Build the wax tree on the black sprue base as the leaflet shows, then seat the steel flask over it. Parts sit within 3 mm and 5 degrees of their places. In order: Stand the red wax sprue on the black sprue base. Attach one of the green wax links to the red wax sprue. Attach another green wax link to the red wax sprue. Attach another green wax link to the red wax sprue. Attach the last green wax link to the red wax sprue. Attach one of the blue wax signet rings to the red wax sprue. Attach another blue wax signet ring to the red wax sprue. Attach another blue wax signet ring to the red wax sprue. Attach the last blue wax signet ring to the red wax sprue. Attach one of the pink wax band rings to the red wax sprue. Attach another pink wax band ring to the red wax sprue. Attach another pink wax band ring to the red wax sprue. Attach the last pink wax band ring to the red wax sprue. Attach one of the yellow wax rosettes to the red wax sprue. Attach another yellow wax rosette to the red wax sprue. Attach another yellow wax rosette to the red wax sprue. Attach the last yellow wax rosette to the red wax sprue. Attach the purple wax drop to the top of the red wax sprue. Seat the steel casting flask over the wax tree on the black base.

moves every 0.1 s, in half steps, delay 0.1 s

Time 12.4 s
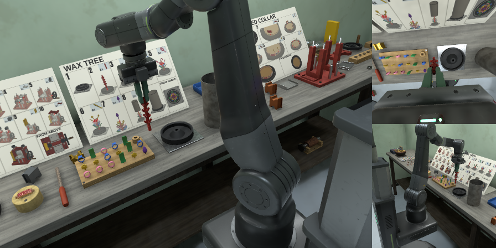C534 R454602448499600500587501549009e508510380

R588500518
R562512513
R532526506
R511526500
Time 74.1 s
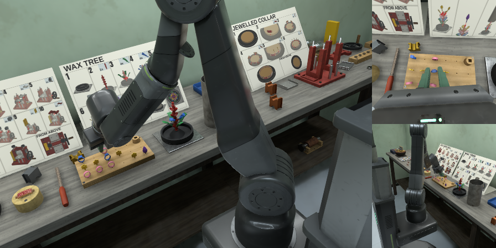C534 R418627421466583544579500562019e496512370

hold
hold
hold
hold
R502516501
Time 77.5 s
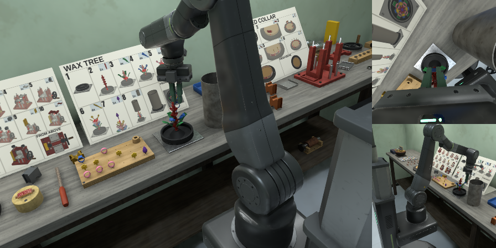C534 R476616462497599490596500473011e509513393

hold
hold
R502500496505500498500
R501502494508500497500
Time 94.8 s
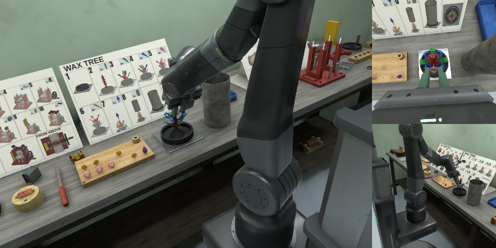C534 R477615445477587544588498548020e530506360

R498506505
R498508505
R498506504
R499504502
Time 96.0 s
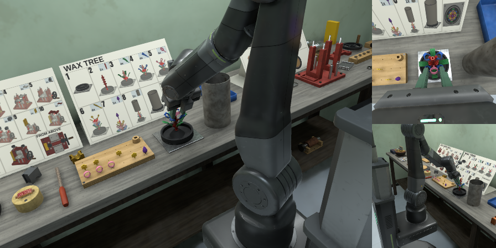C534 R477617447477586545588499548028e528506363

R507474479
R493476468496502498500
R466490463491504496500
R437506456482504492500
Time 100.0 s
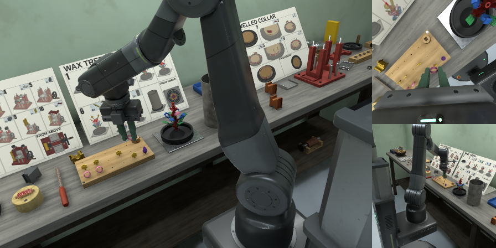C534 R441621425502600508598500480020e500511375

R554474546530560487500
R553474548527560484500
R555474553526560481500
R558476557522560479500
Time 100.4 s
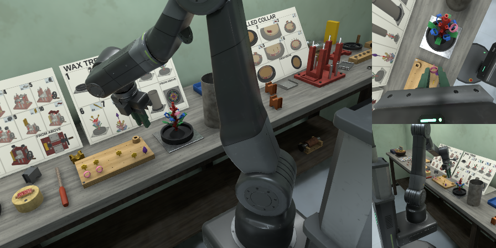C534 R452615435518595524580500440020e504510374

R557478554518554480500
R553484548515544482500
R543502535510530487500
R531516523506516492500
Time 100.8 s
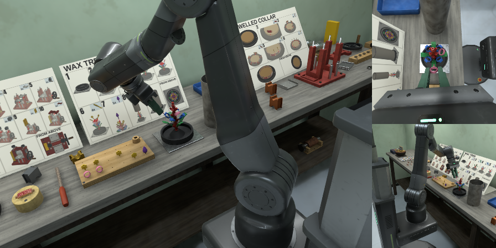C534 R463611446540588525553500415020e499512379

R517516510502508495500
R507506503501502498500
R501500498
hold
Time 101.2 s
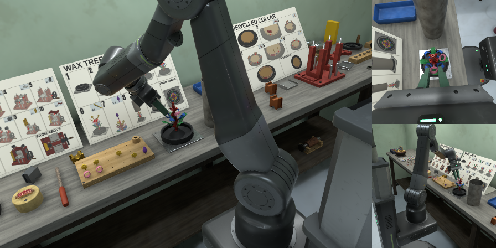C534 R466614448544586524549500413020e497513382

hold
hold
R503498499
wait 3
R504500500501498503500
R506504501503496503500
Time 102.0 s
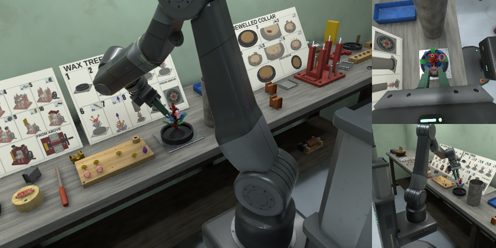C534 R466614448544587524549500413020e497513382

R508506501
R508506501
R505506502
R505506502
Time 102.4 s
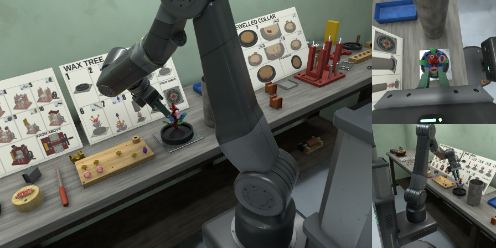C534 R467615448542587526550502414020e498513381

R505506502
R505506502
hold
R504500500
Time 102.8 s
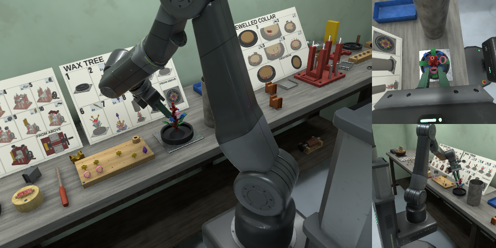C534 R468617449542587526550502414020e498513382

hold
hold
hold
hold
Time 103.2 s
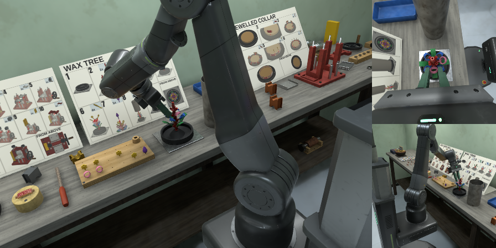C534 R468617449542587526550502414020e498513382

hold
R501500498500500500510
R501500498500500500508
hold
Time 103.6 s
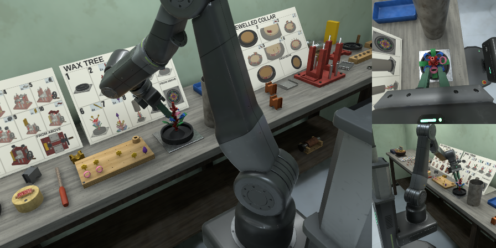C534 R468617449542587526550502414020e498513382

hold
hold
R502498501
R500496500
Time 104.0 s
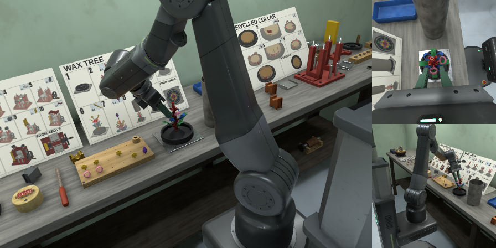C534 R468617449542587526550502414028e498513382

R490484493
R478472486499498502500
R464476473498488505500
R454492462494476508500
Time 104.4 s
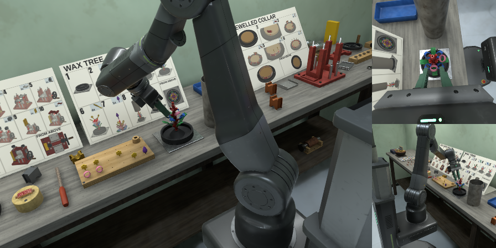C534 R466614448542587526551502414028e498513381

R444506453490460513500
R437512450486446516500
R436514447482438516500
R440516449478436514500
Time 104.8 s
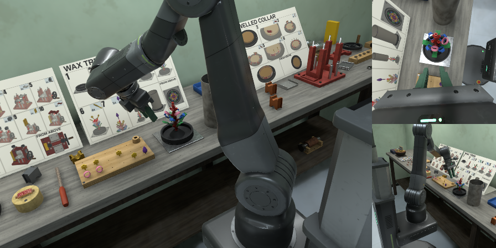C534 R454614439526592530572501431028e501511375

R443514452476436513500
R444514453475436511500
R446514454473436507500
R445516456472436505500
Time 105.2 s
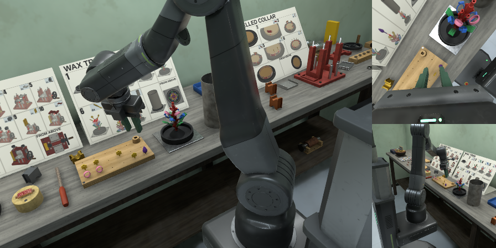C534 R442617428506598521596501471028e502510372

R445516456473436501500
R444516453475436497500
R441518451474436495500
R439520450475438493500
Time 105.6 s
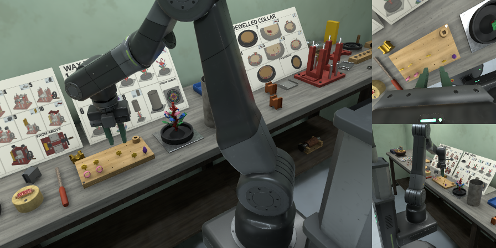C534 R430621418500600503598500518028e495513374

R443520452479446493500
R452522456484456493500
R470528473488468492500
R490534489494480495500
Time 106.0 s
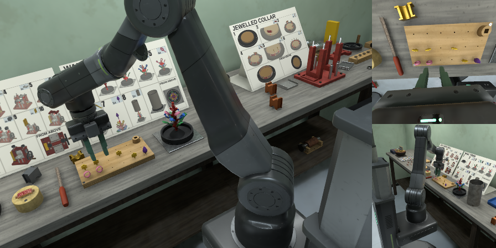C534 R417626408507599489583500555028e482518376

R501522498
R503506499
R503498499499500502500
hold
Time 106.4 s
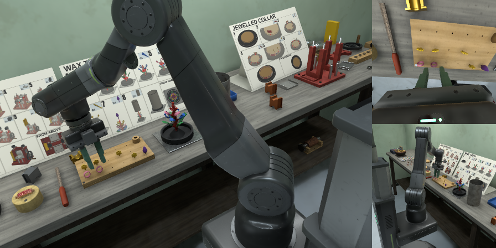C534 R416630407511599487578500563028e477521377

R502498501500500500500
hold
R502502501
R502514501
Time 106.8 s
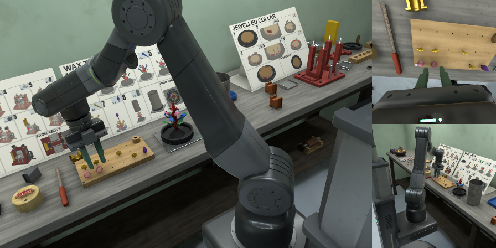C534 R415630407511598486578500563028e477521377

R502524501
R502526501
R504520502
R504512500
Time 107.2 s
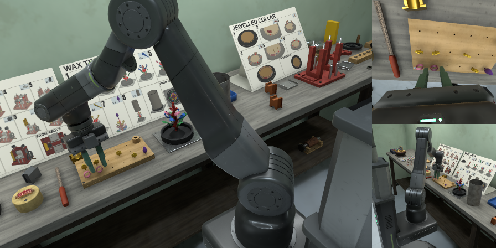C534 R415635407511598486578500563028e475523378

R503504499500500500472
hold
hold
hold
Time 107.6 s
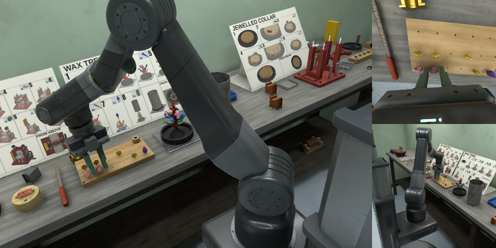C534 R415637407511598486578500563020e474523378

R503496499
R503480499
R504464502500498500500
R517456510504494502500
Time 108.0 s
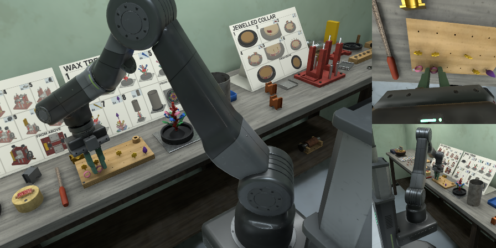C534 R416635407511598486578500563020e475523378

R537454521505488504500
R561450534509476509500
R580448547512464512500
R592446553514454517500
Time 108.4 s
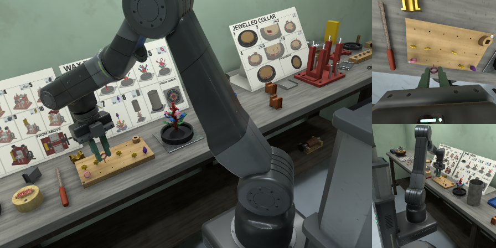C534 R422626411509599491571500570020e485517377

R597446557515450520500
R597446557513448524500
R596450559513446525500
R595452561510444526500
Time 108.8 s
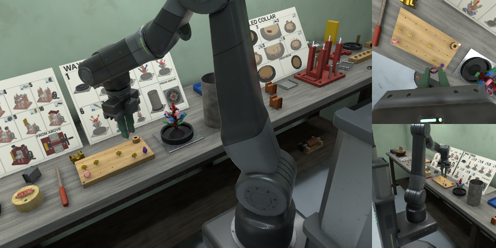C534 R442614423494600501542501591020e508509372

R595454561508444526500
R592456564504444526500
R591462565501444527500
R588470568497448525500
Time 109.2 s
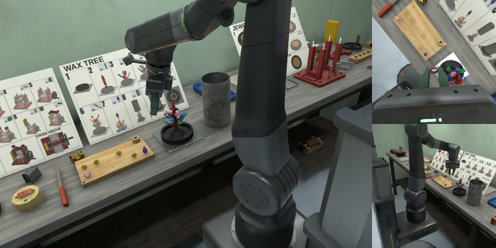C534 R462605436474596500502500600020e524507367

R584480567496454523500
R565500560497462516500
R546522549496470514500
R527544538495474511500
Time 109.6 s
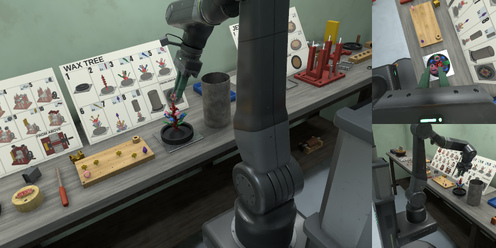C534 R480601450460591487468500595020e523508376

R515556531496478509500
R498554514498484505500
R485540500498490504500
R485520493
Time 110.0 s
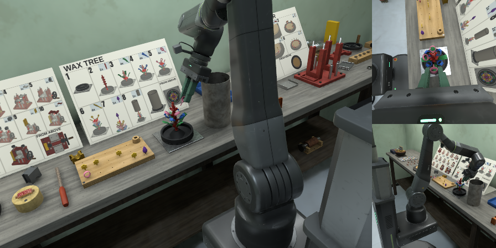C534 R483611457457587477453500588020e520511391

R495506496499498502500
hold
R501498498500500500500
R499494497
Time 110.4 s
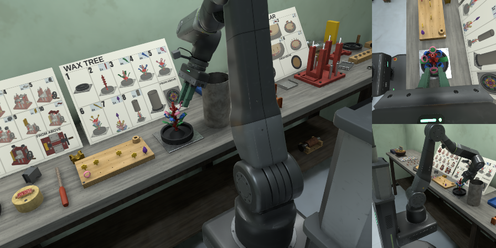C534 R481614456456586475451500587020e519512393

R501476498
R503458499
R503466499
R501486498
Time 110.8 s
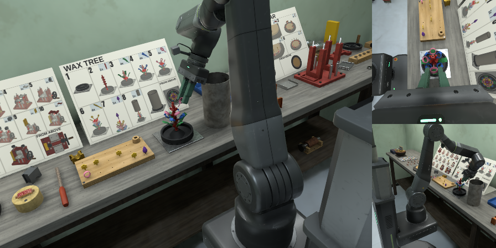C534 R481609456456587476451500587020e519511391

hold
hold
R500512500502502501500
R502522501504502502500
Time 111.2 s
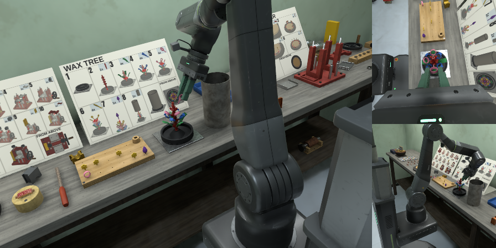C534 R481608456456587476451500587020e520511390

R500524500
R499520497
R499514497
R497510497
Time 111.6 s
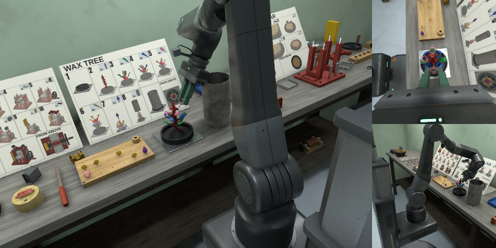C534 R481612457456587477452498588020e519511392

R497506497
R497504497
R497504497
R497504497
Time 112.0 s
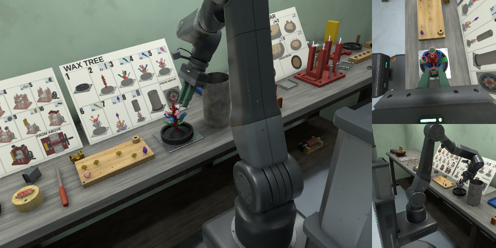C534 R481614456456587477452498588020e519511392

R497504497
R495504496
R495506496
R495506496
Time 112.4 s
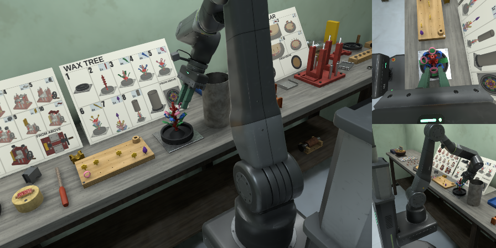C534 R480615456456587477452498588020e518512393

R495506496
R497506497
hold
hold
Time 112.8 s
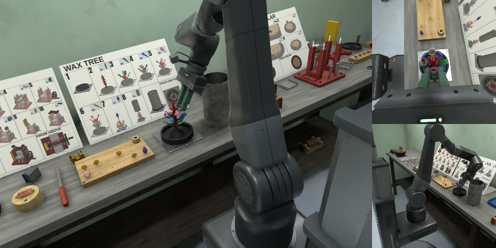C534 R479617455456587477452498588020e518512393

hold
R499498497501500498510
R498500499501500498508
hold
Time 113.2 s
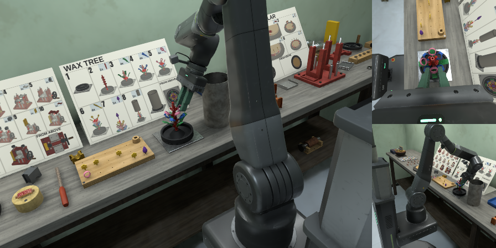C534 R479617455456587477452499588020e518512393

R501500498
hold
R501498498
R507490503
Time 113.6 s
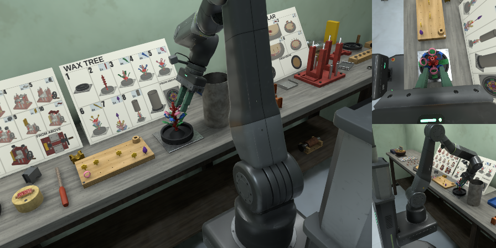C534 R479617455456587477452499588028e518512393

R518474508
R516460503500504500500
R505450489501510498500
R485450471502516496500
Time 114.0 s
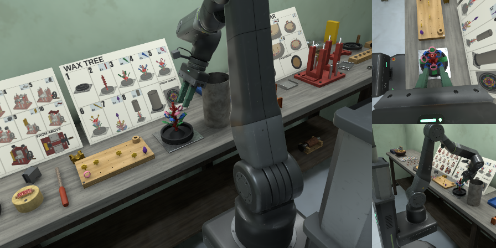C534 R481612456456587478453499588028e519511391

R467454457502520495500
R445470447502528495500
R425490438501536492500
R412508434502544490500
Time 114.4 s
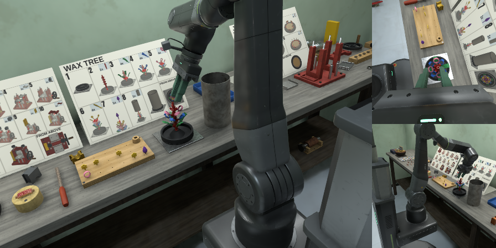C534 R475604448456589486467499594028e522508377

R404520435501548487500
R404526437500552489500
R404530437499554488500
R405532437497554488500
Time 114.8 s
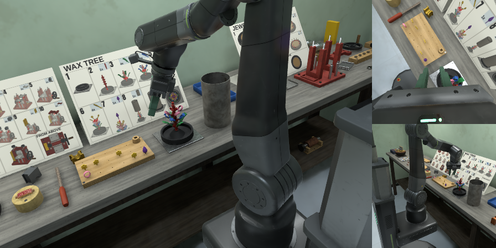C534 R455607434462593501501499600028e523507367

R402534440497554488500
R402536440496554489500
R402538440493554490500
R405538439492552490500
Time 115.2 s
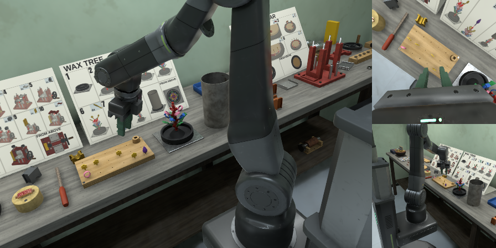C534 R434614421474596512540499592028e513508369

R404540441493548492500
R411538444494540495500
R423536452494534495500
R446536464495524498500
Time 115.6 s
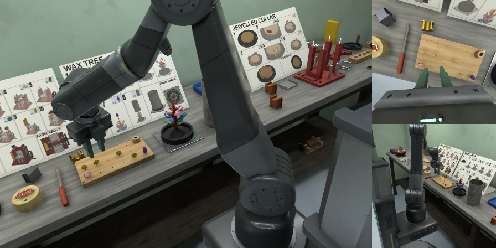C534 R414622408485598515569499573028e492513369

R471538482496514500500
R494530495497508501500
R500514500
hold
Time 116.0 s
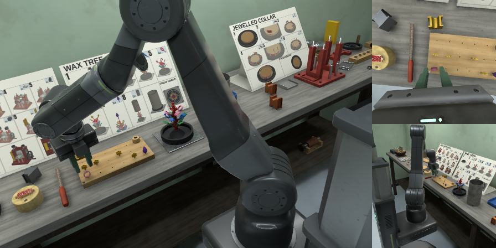C534 R406630404489598514578500563028e482518369

hold
hold
R502512501
R502526501
R502530501
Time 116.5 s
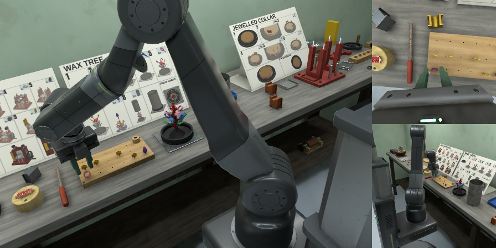C534 R406632404489598514578500563028e481518369

R504522500498500499500
R504510500
R502502501500500500472
hold
